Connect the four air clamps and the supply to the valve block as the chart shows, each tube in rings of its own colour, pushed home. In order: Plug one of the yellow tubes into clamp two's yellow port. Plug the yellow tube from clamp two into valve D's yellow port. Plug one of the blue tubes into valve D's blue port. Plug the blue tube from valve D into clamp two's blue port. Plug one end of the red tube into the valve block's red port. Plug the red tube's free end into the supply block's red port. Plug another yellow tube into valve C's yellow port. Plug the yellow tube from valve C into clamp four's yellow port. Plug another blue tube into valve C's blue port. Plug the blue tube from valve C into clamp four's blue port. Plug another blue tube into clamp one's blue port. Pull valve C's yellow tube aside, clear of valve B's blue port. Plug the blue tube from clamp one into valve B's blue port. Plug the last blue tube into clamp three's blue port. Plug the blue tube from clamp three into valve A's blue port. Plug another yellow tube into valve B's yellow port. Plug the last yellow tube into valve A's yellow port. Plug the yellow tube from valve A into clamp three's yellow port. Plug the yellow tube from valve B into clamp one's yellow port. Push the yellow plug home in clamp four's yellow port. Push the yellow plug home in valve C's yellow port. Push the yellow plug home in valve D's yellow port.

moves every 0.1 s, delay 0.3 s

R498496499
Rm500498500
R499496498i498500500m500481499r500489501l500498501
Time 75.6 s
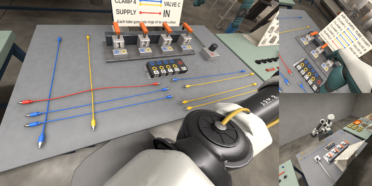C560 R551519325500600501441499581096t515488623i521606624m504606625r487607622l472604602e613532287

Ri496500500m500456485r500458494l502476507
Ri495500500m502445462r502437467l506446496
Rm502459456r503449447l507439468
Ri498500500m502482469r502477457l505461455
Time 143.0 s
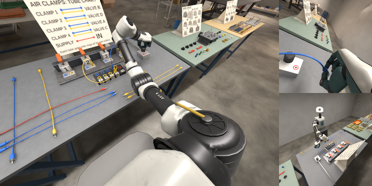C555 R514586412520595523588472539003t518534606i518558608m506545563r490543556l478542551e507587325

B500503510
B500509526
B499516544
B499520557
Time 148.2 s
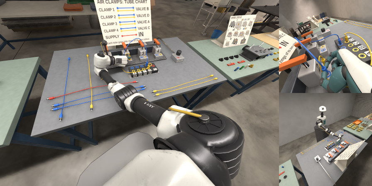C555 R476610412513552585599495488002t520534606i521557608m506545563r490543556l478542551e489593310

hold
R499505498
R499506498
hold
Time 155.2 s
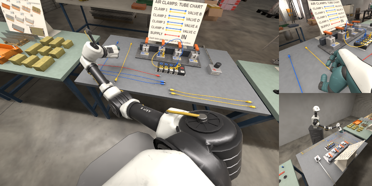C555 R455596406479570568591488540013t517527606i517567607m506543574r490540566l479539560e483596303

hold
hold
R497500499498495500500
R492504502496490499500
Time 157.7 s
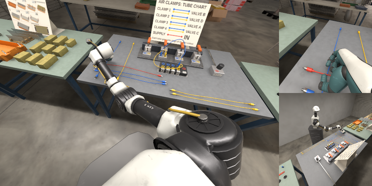C555 R433615405450586510519500598013t517527606i517567607m506543574r490540566l479539560e490596308

R479515503500499500500
R488516501500499500500t500504500i500495500
R496515499
R499510498t500504500i501495500
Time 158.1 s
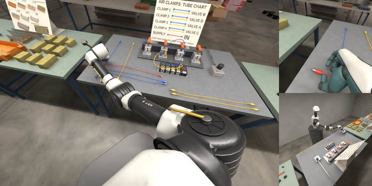C555 R423618408450586509517500599013t517527606i517567607m506543574r490540566l479539560e485588310

R500504498i501495500
Rt500502500
R500502499t500502500i500495500
Rt500503500i500495500
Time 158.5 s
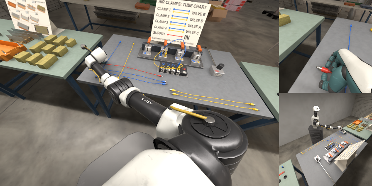C555 R420625408450586508516500599007t518531606i518562607m506543574r490540566l479539559e484584311

Rt500502499i500497499
Rt501511495i502490495m500500498r500500498l500500498
Rt502518490i504484489m500500497r500500497
Rt502520489i504482488m500500497l501500497
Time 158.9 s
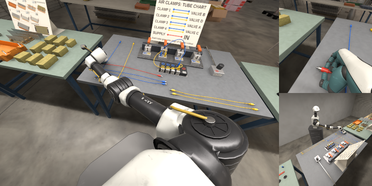C555 R419625409450586509516499599003t518532606i518558608m507543574r490540566l479539559e483583312

R501501497m500500497r500500497
Ri504483489m500500497r500500497l501501498
Rm500500497r500500497l500500498
Ri504482489m500500497r500500497l500500498
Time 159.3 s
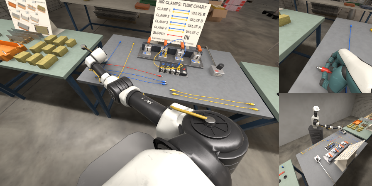C555 R419625409450586509516499599001t518534605i519556607m507543571r490540564l479539557e483583312

hold
Rt502519489m500500497r500501497l500501498
R501497498
R502489499
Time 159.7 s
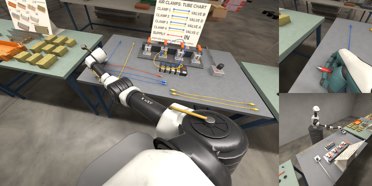C555 R419625409450586509516499599000t518535606i519557607m507543568r490540560l479540555e483583312

R504477502t502518490i504483489m500501498r499501498l500501498
R508464505501499500500t502514492i503487492m500501498
R514455508501498500500t501509495i502491495m500501498
R520448510501497499500t501509496m500501499r500501499l500501499
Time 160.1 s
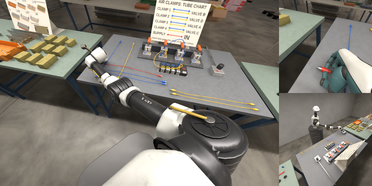C555 R420624409450586508516500599000t518535606i519556608m507543565r491541558l479541553e484583312

R526442511502495499500r500502499
R530439510502492500500
R532439508503491500500
R534438505503490500500t501512494i501489494
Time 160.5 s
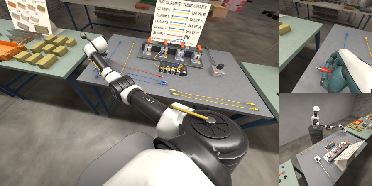C555 R425607412450586508514499599002t518534606i519557608m507545562r490542556l478542551e486581315

R534439502504488500500t501511494i501490494
R535440499505488500500t502512494
R536439496505488500500t502513493i502488493
R537440493505487500500
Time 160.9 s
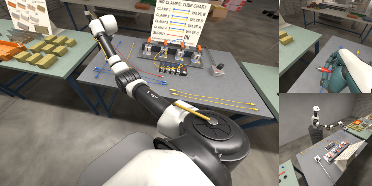C555 R438582416450586506502494600002t517534606i518556608m507545562r490543555l478542550e492577322

R538441491507487500500i501488493
R539442490507489500500t504516491i497487492
R539444489507490500500t505518489i496486491
R539446487508490500500t505517490
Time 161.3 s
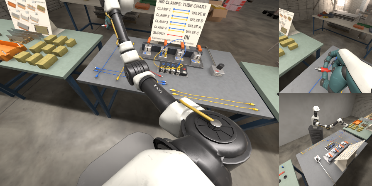C555 R453558415449586503485487598001t517534606i525555608m507545562r490543555l478542550e501570329

R538450486508491500500t504513493i501489494m500500499
R533457487507493500500t503510495i501491495
R527464489506495500500i501492495
R522471490505496500500t502510495m500500501
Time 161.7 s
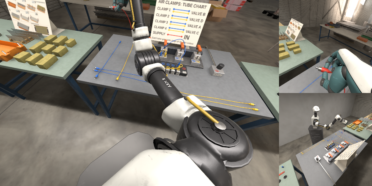C555 R470536411449586505470476592001t517534606i519556608m507545562r490543555l478542550e512562335

R521473489505496500500
R522471487506496500500
R526467484507495500500
R532460479509493500500
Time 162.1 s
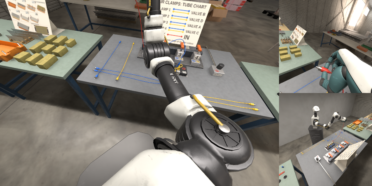C555 R482521407448585509463468587002t518534606i519557608m507545562r490543555l478542550e520555338

R533454472511490500500
R529451465514486500500
R511456462515483500500
R481467465514480500500i501490495
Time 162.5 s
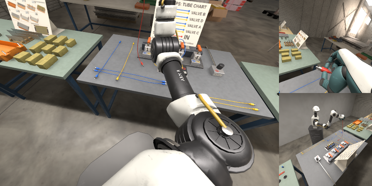C555 R493508402447584514456459580002t519534606i519557608m507545563r490543555l478542550e528548339

R454481472512479499500t502513493i502489493
R441496481508482499500t501510495i501492495
R441504487505486500500i500491495
R447508490503489501500i498491495
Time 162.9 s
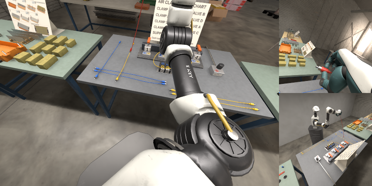C555 R497491388444581518440445558002t519534606i519556608m507545563r490543555l478542550e531540339

R456508491502492501500
R464508492502494500500
R473506493501496500500
R486502496
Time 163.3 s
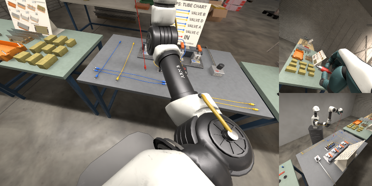C555 R474491382441580513429441539002t519534606i518557608m507545563r490543555l478542550e519541338

hold
hold
R501498498
B500499499
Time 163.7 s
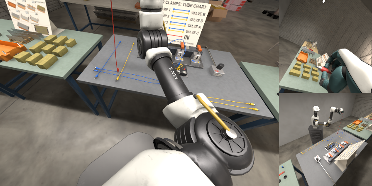C555 R462495380440580510426441533002t519534606i519557608m507545563r490543555l478542550e512543336

B497495488
B492489470
B487483453
B485478443
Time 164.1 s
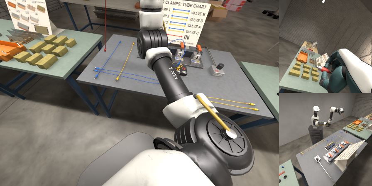C555 R462494380440580510427441533002t519534606i519557608m507545563r490543555l478542550e512543336

B484477441
B486481449
B491487464
B496494484
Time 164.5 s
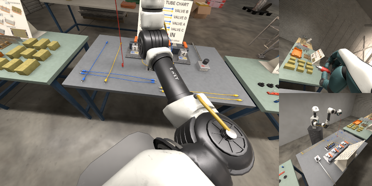C555 R463494380440580510427441533002t519534606i519557608m507545563r490543555l478542550e514543336

hold
hold
hold
hold
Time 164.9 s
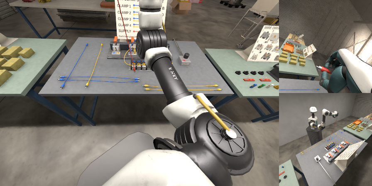C555 R461494379440579510427440533002t519534606i519557608m507545563r490543555l478542550e510543336

hold
hold
hold
hold
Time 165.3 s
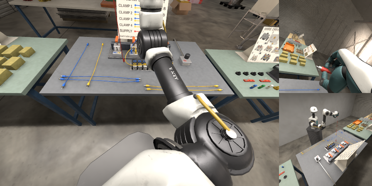C555 R462495380440580510427441533002t519534606i519557608m507545563r490543555l478542550e513543336

hold
hold
hold
hold
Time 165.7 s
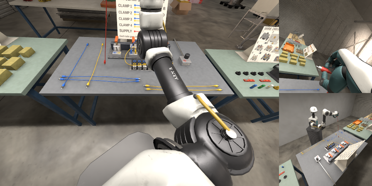C555 R462495380440580510427441533002t519534606i519557608m507545563r490543555l478542550e512543336

hold
R485501495502497500500
R470503491505493501500
R455507488507490502500
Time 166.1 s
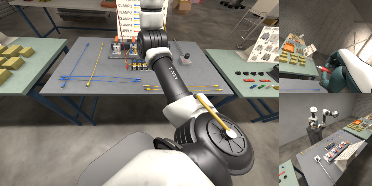C555 R462494380440579510427441533002t519534606i519557608m507545563r490543555l478542550e512543336

R448508485509489502500
R441511481509487503500
R438511477509486504500
R438513473509486504500
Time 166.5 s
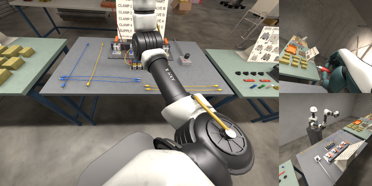C555 R452496377438578509425438523002t519534606i519557608m507545563r490543555l478542550e506545334

R444516472510486504500
R461524479513484505500
R483533491516484504500
R512534506515487503500
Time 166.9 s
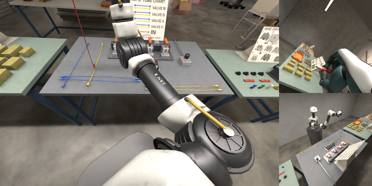C555 R427502369433574507426433500002t519534606i519557608m507545563r490543555l478542550e493549328

R534530516513491501500t502512494i502488493
R545525519511494499500t502514492i502487492
R547522517510495498500t502516491i503485491
R551524516511495498500t502518490i504484490
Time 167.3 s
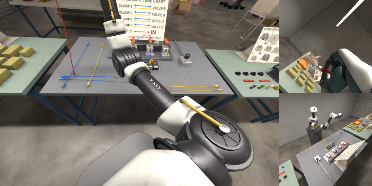C555 R418514365428569507432433471002t519534606i519557608m507545563r490543555l478542550e492558327

R555528516512495498500t502520489i504482488
R558531516513494497500
R558532516513494497500
R556534517512495498500
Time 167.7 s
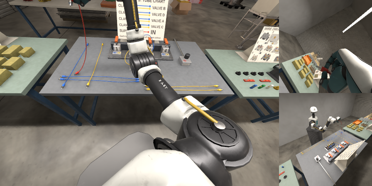C555 R437525373429569513434439456001t519535606i519556608m507545563r490543555l478542550e508565333

R555537518512496499500
R553539519512496499500
R551539519512497499500
R551540518512498499500
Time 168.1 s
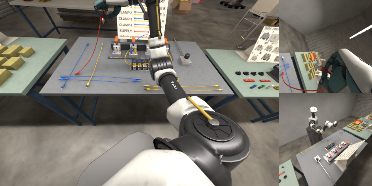C555 R461539381429568520436451441001t519535606i519556608m507545563r490543555l478542550e531572336

R552540518513498499500t501515491i503485490
R552540517513498500500t501511495i502489494m500500499
R551540516513499500500t501508496i502491495
R552540516513500500500
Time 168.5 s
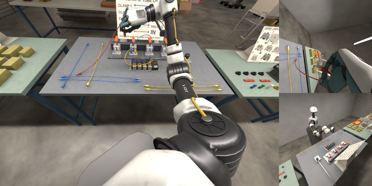C555 R482556390429564529438463430001t519535606i519556608m507545563r490543555l478542550e552576333

R553539516513501500500t501510495i502490494
R552538515514503500500t501509495i501491494m500500501
R550537515514504500500t501510495i501490494
R544535514514504501500i502491495
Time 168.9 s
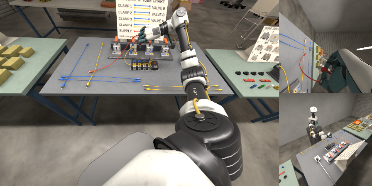C555 R504574399428557539439477424002t519534606i520556608m507545562r490543555l478542550e568576328

R537533513513504501500t501512494i502490494
R527530510511504501500t501510495
R519528506508504500500
R510524502505502500500i500491495
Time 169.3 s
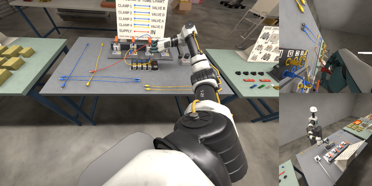C555 R525590406430547553436491424002t519534606i519556608m507545563r490543555l478542550e578574323

R505519500503501500500
R501510499
hold
hold
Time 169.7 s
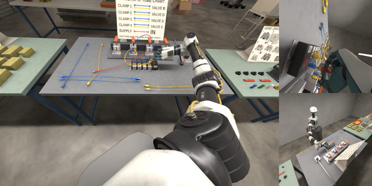C555 R534602410432539562433499426002t518534606i520556608m507545563r490543555l478542550e580576321

hold
hold
hold
R499497497
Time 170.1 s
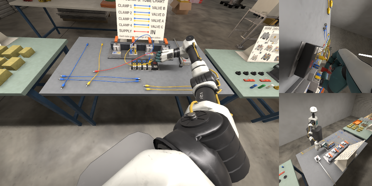C555 R534605411432539562432500426002t518534606i519556608m507545563r490543555l478542550e579577321

hold
hold
hold
R500498497
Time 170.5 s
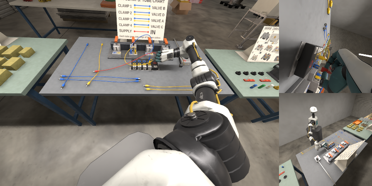C555 R534605411432539562432500426002t518534606i519556608m507545563r490543555l478542550e579577321

hold
hold
hold
hold
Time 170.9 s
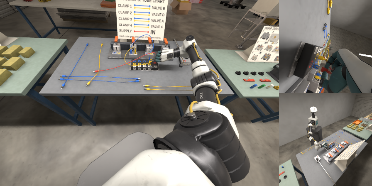C555 R534605411432539562432500426002t518534606i519556608m507545563r490543555l478542550e579577321

hold
hold
hold
hold
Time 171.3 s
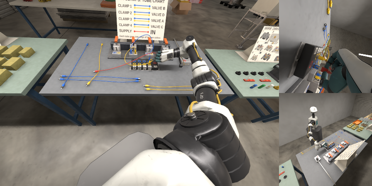C555 R534605411432539562432500426002t519534606i519556608m507545563r490543555l478542550e579577321

hold
hold
hold
R499500498500500499500
